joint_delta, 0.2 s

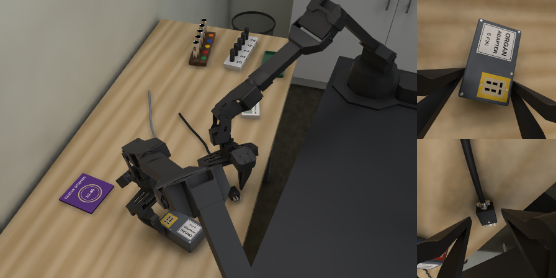R joints 55 49 71 25 60 -96, 304 14 24, -27 25 -93, -66 -75 -1, 46. L joints 37 51 66 11 88 21, 397 169 30, -45 11 -89, 23 97 0, 66. Camera 56 745 929, 29 -67 -69, -92 -40 0

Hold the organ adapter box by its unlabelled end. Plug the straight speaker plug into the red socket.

R503507497501495500500 L503501519502478495500
